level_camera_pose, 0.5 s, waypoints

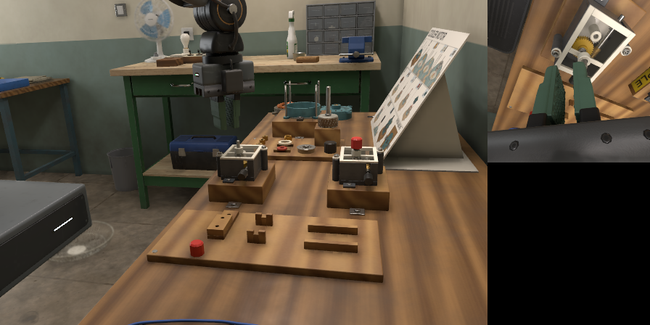R -40 170 765, -1 100 0, 90 1 43, 13. Base. Camera 308, -2 31 95, 100 5 0
R490542441499600500590501543013 B500500500

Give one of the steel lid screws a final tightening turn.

R495542443500600500506500600013
